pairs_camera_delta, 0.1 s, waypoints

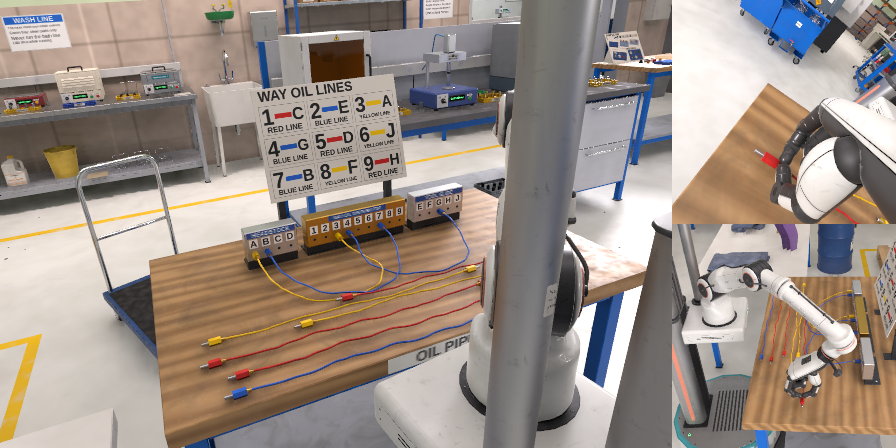R 565 14 1240, 11 90 42, 37 35 -86, 0, tips 25 56 155, 27 76 156, 9 63 92, -14 59 82, -31 58 74. Base. Camera 590, -6 -91 -41

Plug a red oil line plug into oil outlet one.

position x=+0 y=+0 z=+1 rotation rx=+0.5 ry=-0.2 rz=+0.2 thumb thumb_x=+1 thumb_y=+5 thumb_z=-2 index index_x=+1 index_y=-3 index_z=-1 middle middle_x=+0 middle_y=+0 middle_z=-2 ring ring_x=-1 ring_y=+2 ring_z=-1 little little_x=+0 little_y=+0 little_z=+0 | base forward=+0 left=+0 turn_left=+0.0
